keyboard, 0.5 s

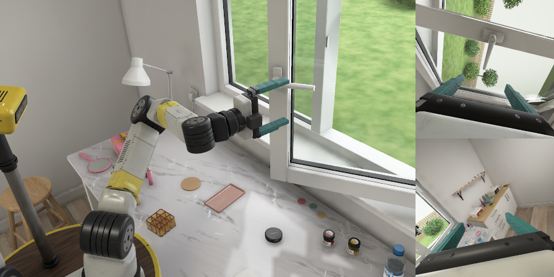R -493 570 321, 96 23 -15, -22 32 -92, 110. L 152 534 988, 87 0 49, 0 -100 0, 110. Camera 1906, -5 54 84, 100 10 0

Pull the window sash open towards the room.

esc
